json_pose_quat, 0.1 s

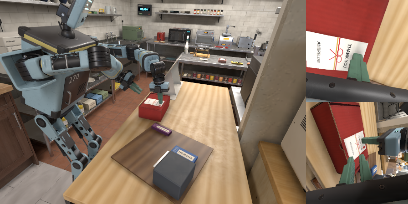R 483 40 135, 85 -11 -51, 51 -6 86, 12. L 623 24 90, 14 -1 -99, 98 -12 15, 0. Base. Camera 739 -872 559, -16 87 -47, 98 20 4
{"right": {"position": [0.483, 0.040, 0.135], "rotation": [0.373, 0.649, 0.577, 0.327], "gripper": 0.012}, "left": {"position": [0.623, 0.024, 0.090], "rotation": [0.054, 0.746, 0.661, 0.050], "gripper": 0.000}, "base": [0.000, 0.000, 0.000]}

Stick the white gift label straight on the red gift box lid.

{"right": {"position": [0.483, 0.002, 0.143], "rotation": [0.372, 0.653, 0.575, 0.325], "gripper": 0.050}, "left": {"position": [0.621, 0.024, 0.094], "rotation": [0.050, 0.747, 0.661, 0.049]}}
